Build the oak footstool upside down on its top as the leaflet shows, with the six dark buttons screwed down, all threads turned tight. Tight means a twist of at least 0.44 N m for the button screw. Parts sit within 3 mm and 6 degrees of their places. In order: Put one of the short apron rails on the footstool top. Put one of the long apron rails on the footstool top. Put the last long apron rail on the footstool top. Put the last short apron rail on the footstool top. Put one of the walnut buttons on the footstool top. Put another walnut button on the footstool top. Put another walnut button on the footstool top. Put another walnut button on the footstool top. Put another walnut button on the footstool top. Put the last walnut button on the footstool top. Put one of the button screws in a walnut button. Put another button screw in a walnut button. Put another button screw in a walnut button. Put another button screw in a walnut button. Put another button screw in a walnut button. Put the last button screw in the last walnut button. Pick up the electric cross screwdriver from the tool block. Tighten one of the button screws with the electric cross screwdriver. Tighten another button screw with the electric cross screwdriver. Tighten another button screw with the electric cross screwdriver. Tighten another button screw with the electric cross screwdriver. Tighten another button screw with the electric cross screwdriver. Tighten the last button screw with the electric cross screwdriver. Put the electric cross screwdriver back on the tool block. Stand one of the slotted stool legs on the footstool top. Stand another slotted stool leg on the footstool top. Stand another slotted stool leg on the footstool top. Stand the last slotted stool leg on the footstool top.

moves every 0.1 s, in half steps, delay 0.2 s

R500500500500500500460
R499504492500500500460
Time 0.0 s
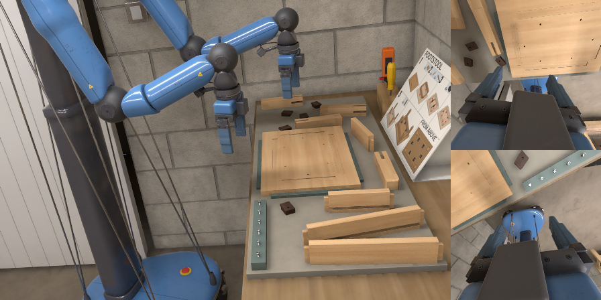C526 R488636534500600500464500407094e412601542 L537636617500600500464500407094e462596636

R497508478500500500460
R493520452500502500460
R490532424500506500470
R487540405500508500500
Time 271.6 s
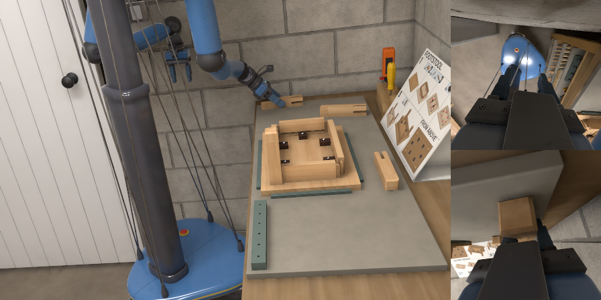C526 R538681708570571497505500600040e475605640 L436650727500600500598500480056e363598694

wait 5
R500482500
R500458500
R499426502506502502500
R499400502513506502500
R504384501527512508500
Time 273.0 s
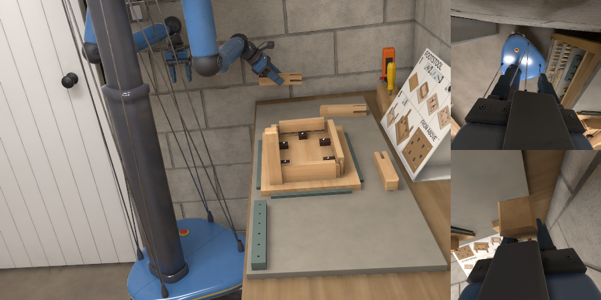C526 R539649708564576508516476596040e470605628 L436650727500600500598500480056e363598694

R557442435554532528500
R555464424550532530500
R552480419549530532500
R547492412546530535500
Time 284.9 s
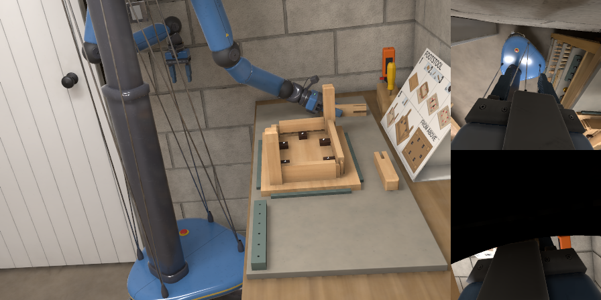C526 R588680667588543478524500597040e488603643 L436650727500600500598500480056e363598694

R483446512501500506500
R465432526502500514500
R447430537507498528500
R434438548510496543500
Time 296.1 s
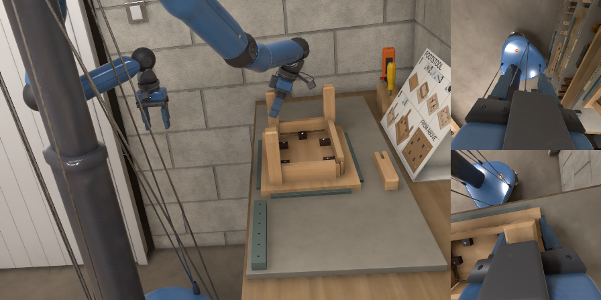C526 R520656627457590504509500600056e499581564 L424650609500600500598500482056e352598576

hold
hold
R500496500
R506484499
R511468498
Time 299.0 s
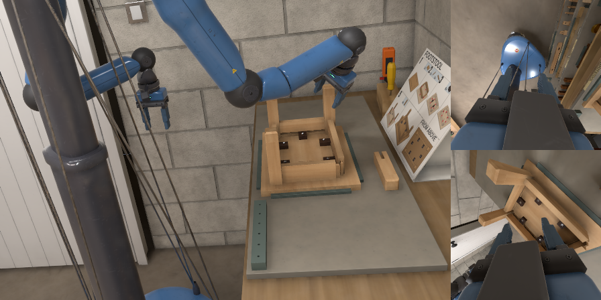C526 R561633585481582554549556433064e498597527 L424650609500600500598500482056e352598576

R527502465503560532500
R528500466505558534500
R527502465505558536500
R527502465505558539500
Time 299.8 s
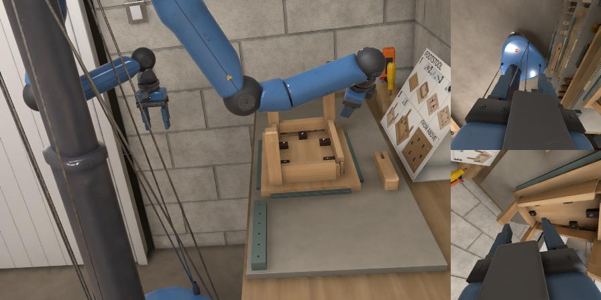C526 R574634570495570571447559439064e498598519 L424650609500600500598500482056e352598576

R527500465512550544500
R529502462512550547500
R533500457514550548500
R536500452515546546500
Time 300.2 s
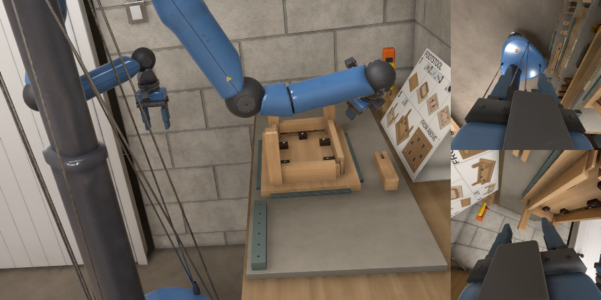C526 R580634561501562579411537472064e499597515 L424650609500600500598500482056e352598576

R543504440516542545500
R549504432514536541500
R541502443508522526500
R527502461503508510500
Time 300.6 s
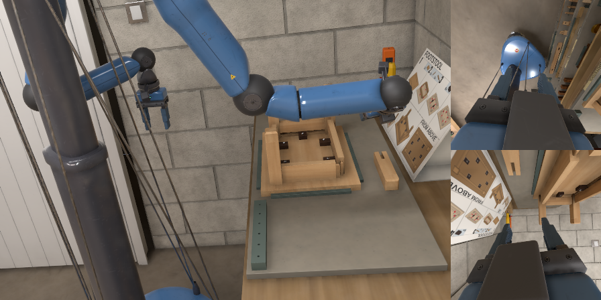C526 R589635548507554584400505506064e507593509 L424650609500600500598500482056e352598576

R512502481
hold
hold
hold
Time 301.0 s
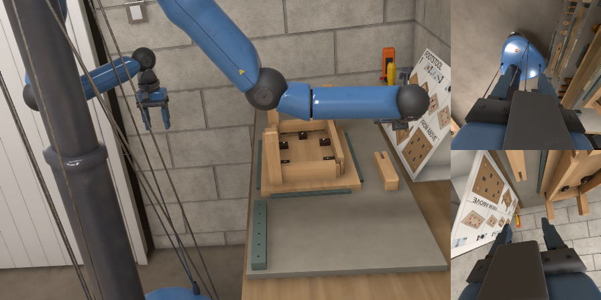C526 R593635543508553585400500509064e511591506 L425650609500600500598500482056e352598576

R500500500 L500500500
R501508498e497508500 L500506500e500508500
R501520498e497522500 L500520500e500520500
R500534500e497536500 L500534500e500534500
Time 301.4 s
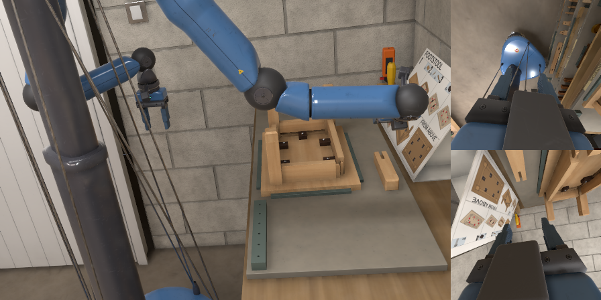C526 R593636543508553584400500509064e511591506 L424650609500600500598500482056e352598576

R499544502e500542500 L500544500e500540500
R499552502e500540500 L500552500e500542500
R500546500e500540500 L500548500e500540500
R501540498e500540500 L500540500e500540500
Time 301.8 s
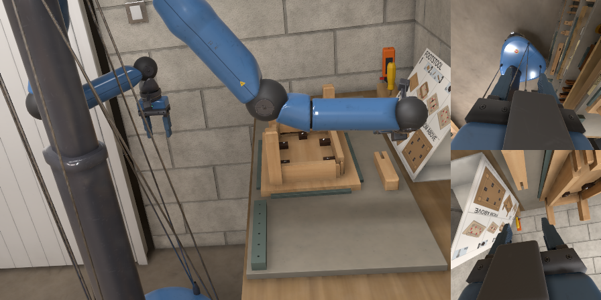C526 R593646543508553584400500509064e511600506 L424660609500600500598500482056e352607576

R501540498e500540500 L500540500e500540500
R500540500e497542500 L500540500e500540500
R500540500e497542500 L500540500e500540500
R499538502e497542500 L500538500e500540500
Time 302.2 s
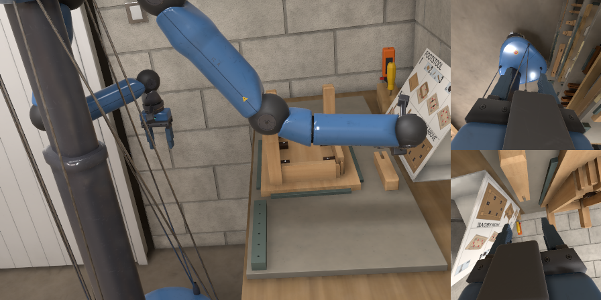C526 R593655543508553584400500509064e511609506 L424670609500600500598500482056e352616576

R500538500e497542500 L500538500e500540500
R500540500e500542500 L500540500e500540500
R500534500e497542500 L500534500e500540500
R500520500e496538502 L500520500e500536500
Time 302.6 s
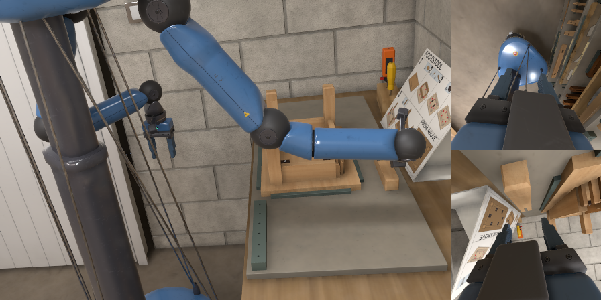C526 R593664543508553584400500509064e511618506 L424679609500600500598500482056e352625576

R500508500 L500508500
hold
R500500500500502500500
hold
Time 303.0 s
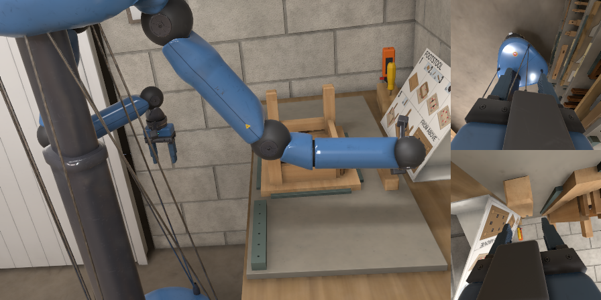C526 R593667543508553584400500509064e511623506 L425681609500600500598500482056e352630576

hold
R499514504500500500490
R497530510
R499542514
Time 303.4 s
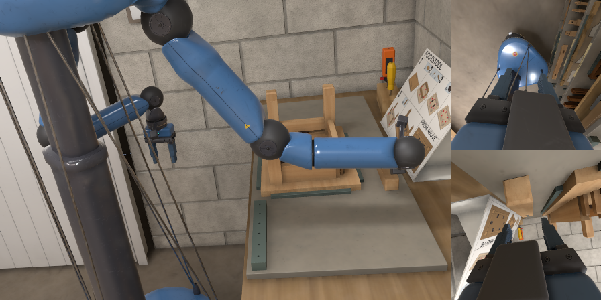C526 R593668543509553584401500510064e510623506 L424682609500600500598500482056e352630576

R501550518
R502544517
R502534511
R501518506
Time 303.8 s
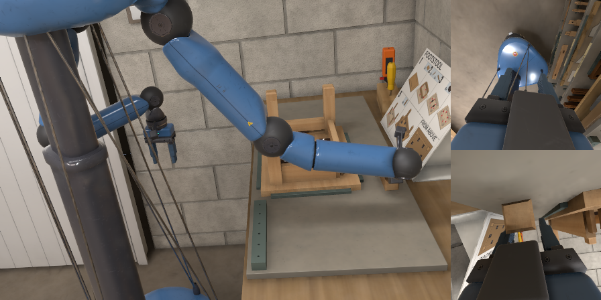C526 R593678547509553584400500510054e513621508 L424682609500600500598500482056e352630576

R499504502
hold
hold
R500500500500500500460
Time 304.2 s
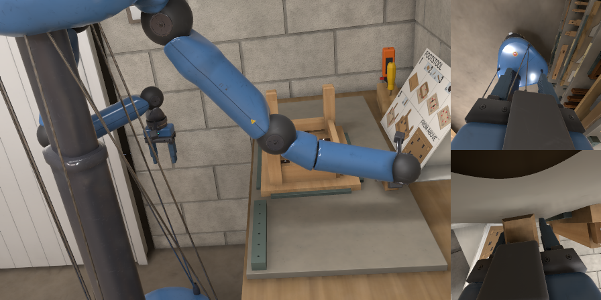C526 R593680548509553584401500510054e514621508 L424682609500600500598500482056e352630576

R500500500500500500460
R500500500500500500460
R500500500500500500460
R500500500500500500490
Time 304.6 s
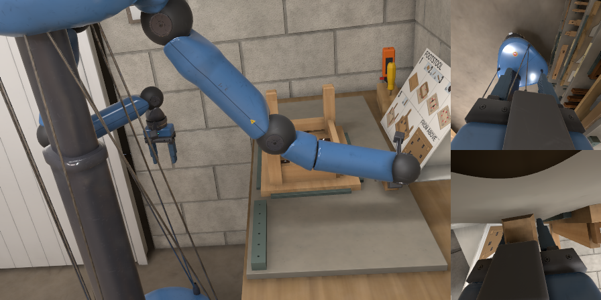C526 R593680548509553584401500510040e514620508 L424682609500600500598500482056e352630576

R500500500500500500490
R500500500500500500490
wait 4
R500484500
R500464500
R492432501
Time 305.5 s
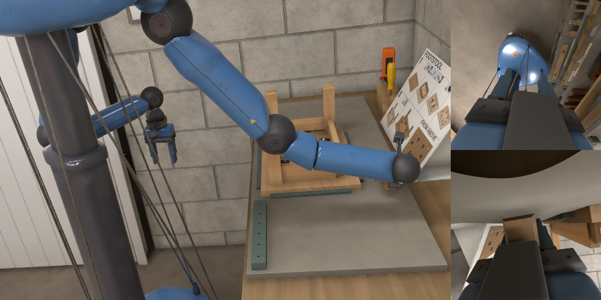C526 R593679548509553584401500510040e513621508 L424682609500600500598500482056e352630576

R482410501498498496500
R474416501487492478500
R474436501475486461500
R477456500468482453500
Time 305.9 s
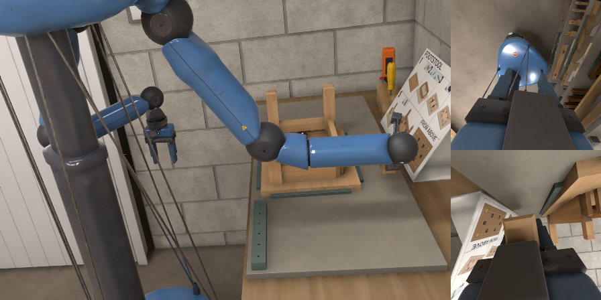C526 R590663548511557581401508508040e504627509 L425682609500600500598500482056e352630576

R484470498465480451500
R485476496462478451500
R484476498459476454500
R482476497457474457500
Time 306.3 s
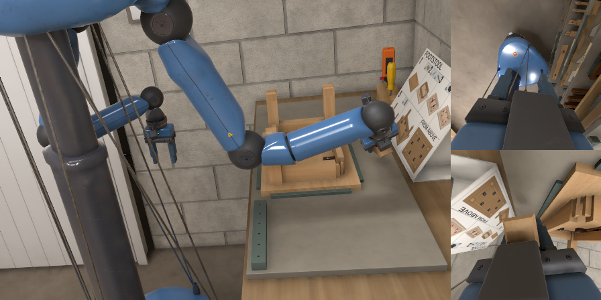C526 R586655547524571566411543486040e494632513 L424682609500600500598500482056e352630576

R481476495456472462500
R479476494454470465500
R481476495453470467500
R478478496452468471500
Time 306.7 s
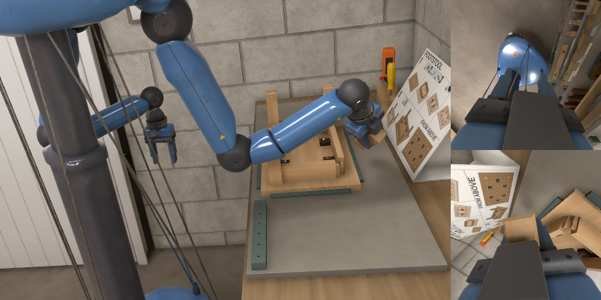C526 R581650546536581546434557451040e487634516 L424682609500600500598500482056e352630576

R478478496449468474500
R478478496448468476500
R476476495447468480500
R474474495446468484500
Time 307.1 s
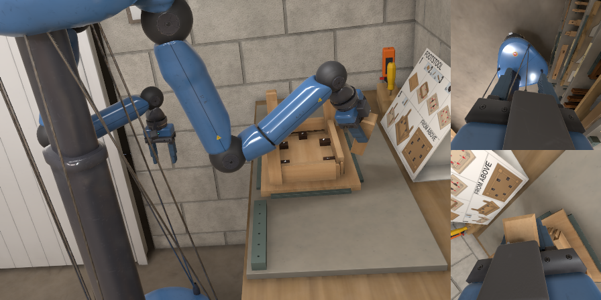C526 R577645545545586522462541417040e482635519 L424682609500600500598500482056e352630576

R469476494447468487500
R454474498454474491500
R442474501466480495500
R455494503481490498500
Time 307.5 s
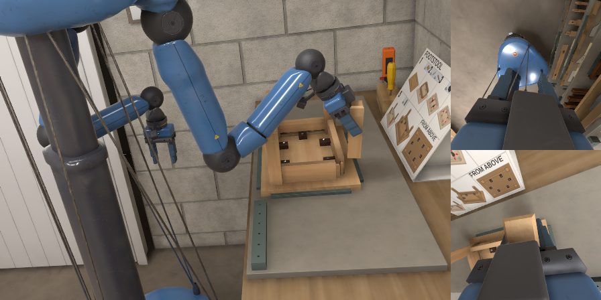C526 R569640544552585499486508401040e478636521 L425682609500600500598500482056e352630576

R478518503
R492518501
R500506500
hold
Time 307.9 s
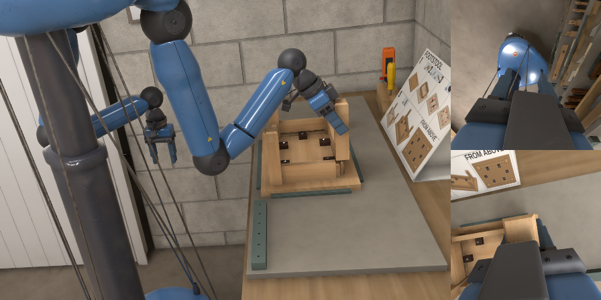C526 R562641545553585495490500400040e472637520 L424682609500600500598500482056e352630576

hold
hold
R500502500500498500500
R501508498
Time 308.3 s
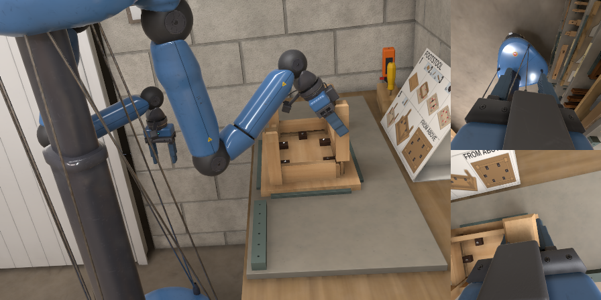C526 R563641545553585495490500400040e472637520 L424682609500600500598500482056e352630576

R501512498
R500512500
R496510505
R494508508
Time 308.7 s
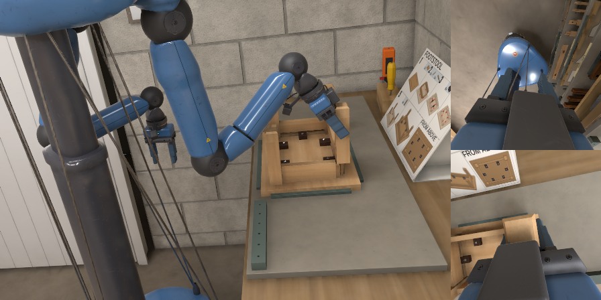C526 R563644545552585495491500400040e471637519 L424682609500600500598500482056e352630576

R496510505
R497514500
hold
hold
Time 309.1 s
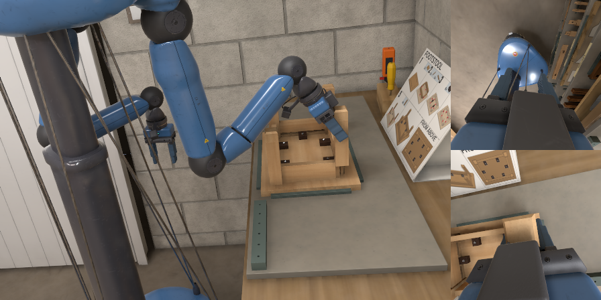C526 R562646546553585495491500400040e469637518 L424682609500600500598500482056e352630576

R499500502
hold
R500500500
R498510499
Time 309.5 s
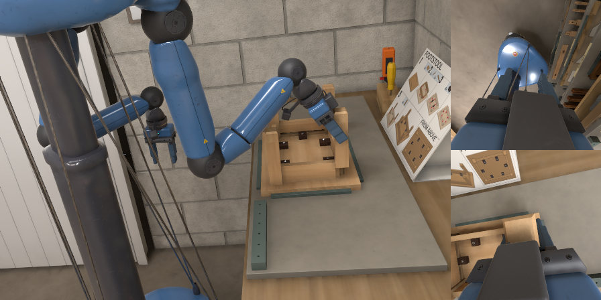C526 R562647546553585495491500400040e469637518 L425682609500600500598500482056e352630576

R498520499
R501528498
R501532498
R498530499
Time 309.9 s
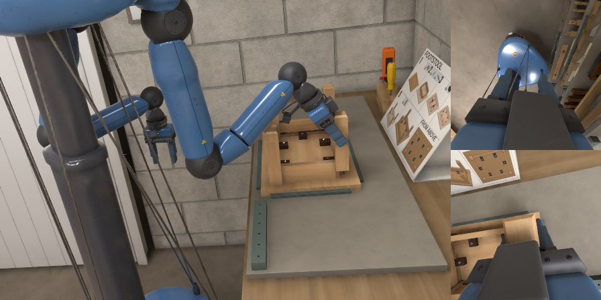C526 R562651545552585495491500400040e467637517 L424682609500600500598500482056e352630576

R498522499
R500514500
R500508500
hold
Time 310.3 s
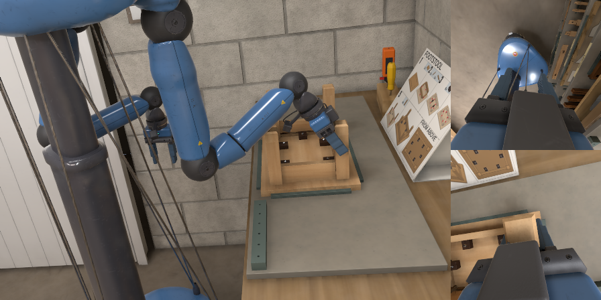C526 R562657545553585495491500400040e465637516 L424682609500600500598500482056e352630576

hold
R500500500500500500516
hold
hold
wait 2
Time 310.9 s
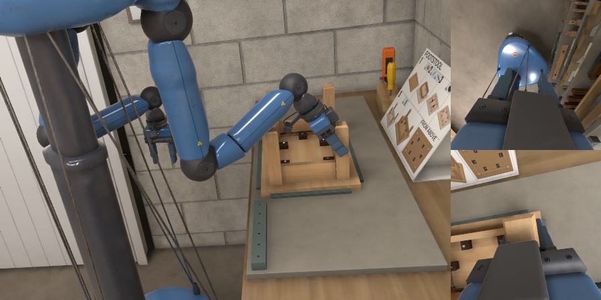C526 R562657545553585495491500400040e465637516 L424682609500600500598500482056e352630576

R500500500
hold
hold
R492482501
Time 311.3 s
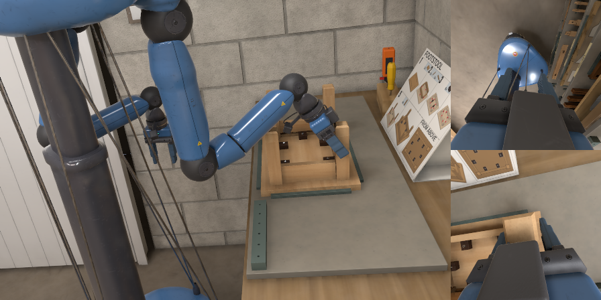C526 R562657545553585495491500400056e465637516 L424682609500600500598500482056e352630576

R483462502
R473440502
R468426503
R472436504
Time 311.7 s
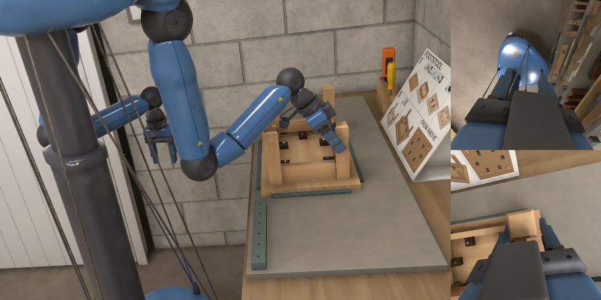C526 R559649546553585495491500400056e465637516 L424682609500600500598500482056e352630576

R480456503
R492478501
R498494499
hold
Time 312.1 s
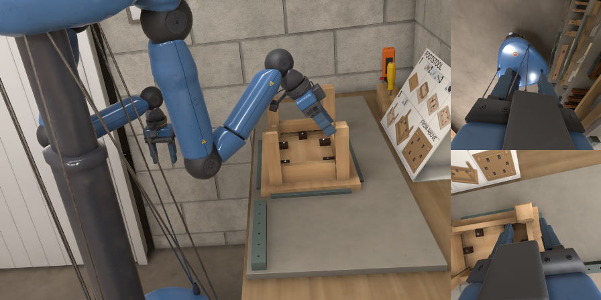C526 R554639546553585495491500400056e468637518 L424682609500600500598500482056e352630576

hold
R500498500 L500498500
R500490500e500492500 L500492500e500492500
R500478500e500478500 L500478500e500478500
R500466500e500466500 L500466500e500464500
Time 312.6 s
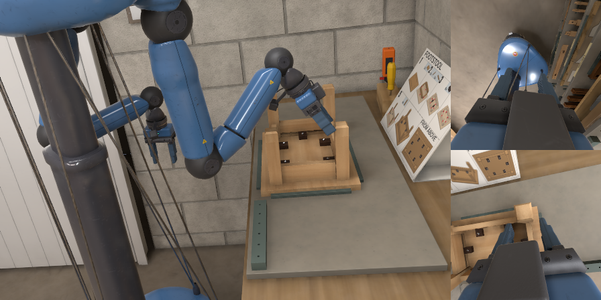C526 R554638546553585495491500400056e468637518 L424681609500600500598500482056e352629576

R500454500e503460502 L498454499e500460500
R500448500e508458503 L498448499e500460500
R500454500e503460502 L500454500e500460500
R500462500e500460500 L502462501e500460500
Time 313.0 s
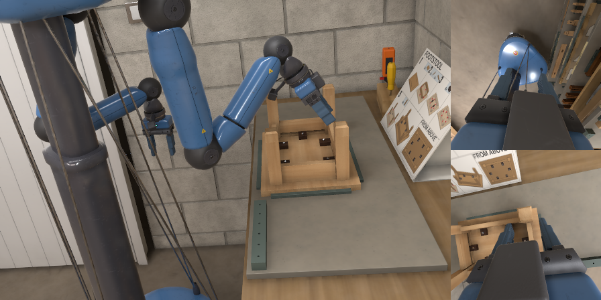C526 R554628546553585495491500400056e469628519 L424671609500600500598500482056e352621576

R500460500e500460500 L500460500e500460500
R500460500e500460500 L500460500e500460500
R500460500e500460500 L500460500e500460500
R500462500e498460499 L500462500e500460500
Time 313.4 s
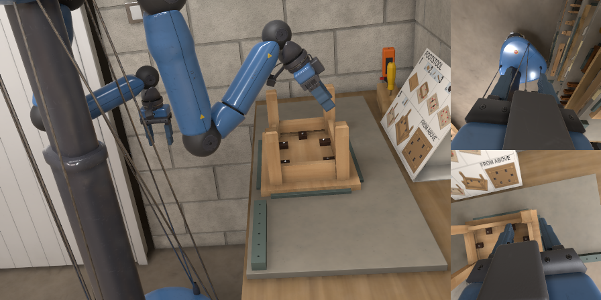C526 R554619546553585495491500400056e469619519 L424662609500600500598500482056e352612576

R500462500e498460499 L500460500e500460500
R500464500e497460498 L500462500e500460500
R500472500e491460496 L500472500e498460499
R500484500e492476497 L500486500e498474499
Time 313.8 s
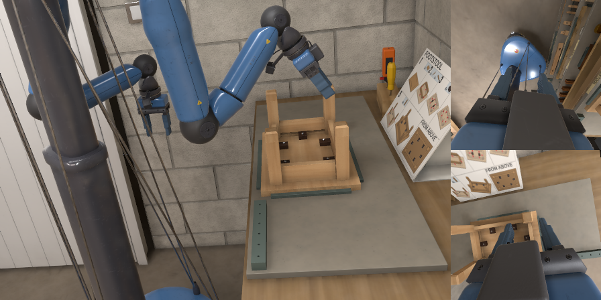C526 R554611546553585495491500400056e469610518 L424653609500600500598500482056e353603576

hold
hold
hold
hold
